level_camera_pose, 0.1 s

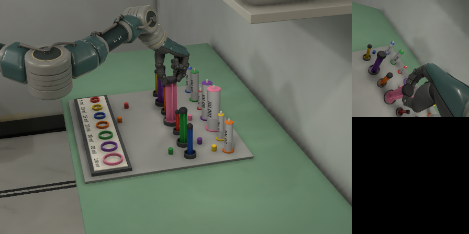R -27 655 1504, 1 100 0, 77 0 63, 27, tips 15 25 124, 24 67 125, 6 67 125, -9 40 59, -21 40 53. Camera 805, -1 46 89, 100 2 0
R493664626501600500577500563027t500500500i500500500m500500500r500500500l500500500

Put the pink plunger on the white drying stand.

R492656624501600500577500563013t501513497i499492498m500493498r500501499l500500499
